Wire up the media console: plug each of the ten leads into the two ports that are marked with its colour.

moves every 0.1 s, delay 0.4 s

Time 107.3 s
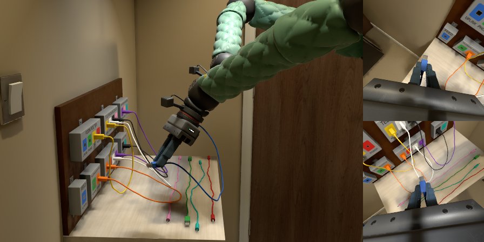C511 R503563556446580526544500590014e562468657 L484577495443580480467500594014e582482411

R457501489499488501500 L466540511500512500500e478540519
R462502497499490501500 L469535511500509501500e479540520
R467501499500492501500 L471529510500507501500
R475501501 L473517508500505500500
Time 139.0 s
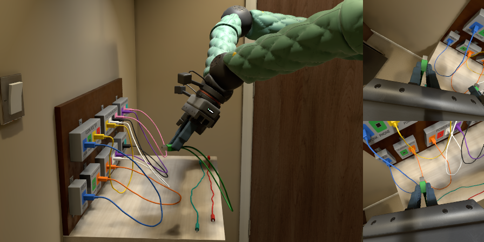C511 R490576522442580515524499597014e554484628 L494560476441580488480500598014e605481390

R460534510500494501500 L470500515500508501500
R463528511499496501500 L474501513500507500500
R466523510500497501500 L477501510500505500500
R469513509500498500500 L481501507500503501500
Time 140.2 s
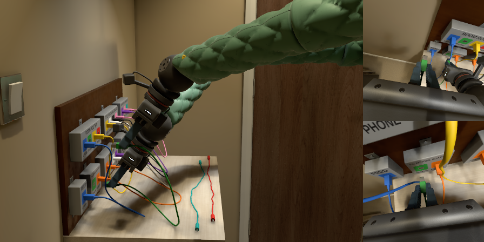C511 R450601523440580503505500600014e551508618 L465562484440580503505500600014e591480403

hold
hold
hold
R501498503 L502498503
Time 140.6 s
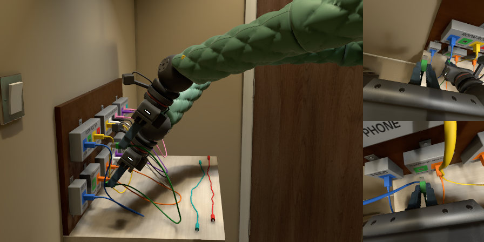C511 R449601523440580503505500600014e551508618 L465562484439580503505500600014e591481403

hold
hold
L501498501
hold
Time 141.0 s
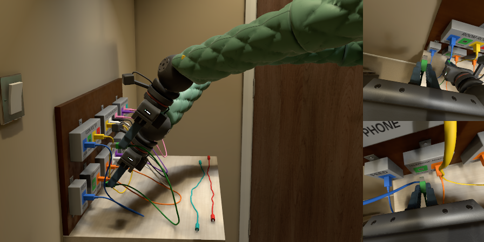C511 R449601523440580503505500600014e551508618 L465562485439580503505500600014e591481403

hold
R498499501
R493499502
R491498502
R490498502
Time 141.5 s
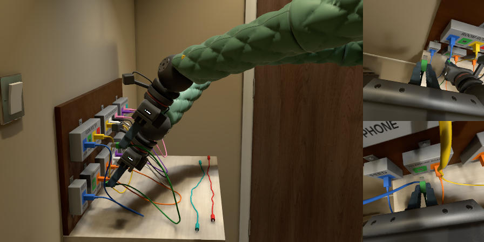C511 R449601523440580503505500600014e551508618 L465562485440580503505500600014e590481403

R491498501
R493498501500500501500
R493498501
R492498502
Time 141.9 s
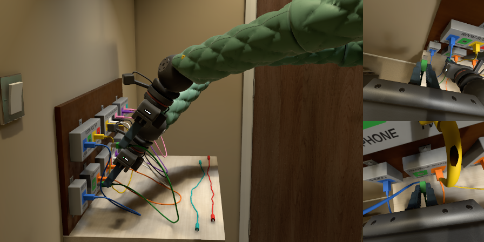C511 R445601524440580503505500600014e552510616 L465562485440580503505500600014e590481403

R492498502
R492498502
R492498502
R493498502
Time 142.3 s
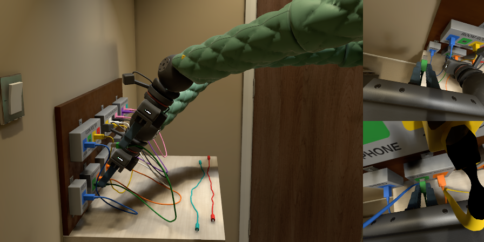C511 R442601524440580503505500600014e552511614 L465562485439580503505500600014e590481403

hold
hold
hold
R498498502
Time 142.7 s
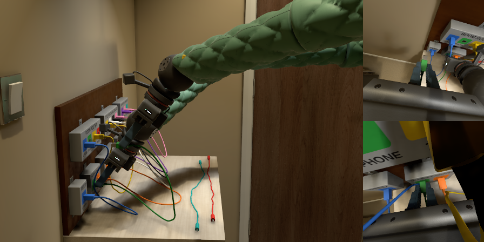C511 R441601524441580504505499600014e552512612 L465562485439580503505500600014e590481403

R502498502499500501511
R503498501
R503498501500500501500
hold
R503496502
R507493501
